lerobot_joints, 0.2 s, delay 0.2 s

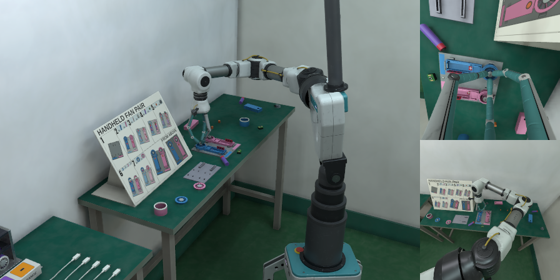R joints 82 65 -71 102 -96 95 -95, 519 -313 42, 0 0 -100, 63 -77 0, 12, tips 0 -12 200, 11 6 200, -11 6 199. Torso joints 242. Base. Camera 551 1823 1097, -3 -90 -44, -100 3 0
{"j1.pos": 81.9, "j2.pos": 65.5, "j3.pos": -71.1, "j4.pos": 101.6, "j5.pos": -95.9, "j6.pos": 95.3, "j7.pos": -94.6, "grip.pos": 7, "thumb_x.pos": 0.0, "thumb_y.pos": -11.6, "thumb_z.pos": 199.7, "index_x.pos": 11.1, "index_y.pos": 6.0, "index_z.pos": 199.6, "middle_x.pos": -11.2, "middle_y.pos": 6.3, "middle_z.pos": 199.3, "t1.pos": 241.9, "forward.pos": 0.0, "left.pos": 0.0, "turn_left.pos": 0.0}

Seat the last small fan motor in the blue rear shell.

{"j1.pos": 81.2, "j2.pos": 65.5, "j3.pos": -71.3, "j4.pos": 101.6, "j5.pos": -96.4, "j6.pos": 94.6, "j7.pos": -94.7, "grip.pos": 1, "thumb_x.pos": 0.0, "thumb_y.pos": -8.1, "thumb_z.pos": 199.4, "index_x.pos": 7.9, "index_y.pos": 4.1, "index_z.pos": 199.3, "middle_x.pos": -8.3, "middle_y.pos": 4.5, "middle_z.pos": 199.1, "t1.pos": 241.9, "forward.pos": -0.2, "left.pos": 0.0, "turn_left.pos": 0.0}
